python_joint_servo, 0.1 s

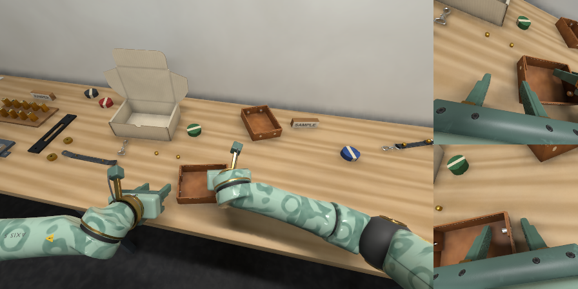R joints 47 17 -71 104 33 -102 -78, 510 -28 809, 68 3 -74, 4 -100 0, 54. L joints 55 54 -91 133 18 -83 -63, 441 165 841, 76 -17 -63, -11 -99 13, 54. Torso joints 296. Base. Head 0 48. Camera 162 0 1330, 67 0 -74, 0 -100 0
right.servo_j([0.818, 0.296, -1.247, 1.811, 0.577, -1.782, -1.358])
right.gripper.move(0.054)
left.servo_j([0.957, 0.942, -1.580, 2.326, 0.318, -1.444, -1.104])
left.gripper.move(0.054)
torso.move(0.296)
base.move(0.000, 0.000, 0.000)
head.move(-0.001, 0.838)

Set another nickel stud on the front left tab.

right.servo_j([0.813, 0.296, -1.219, 1.868, 0.616, -1.859, -1.348])
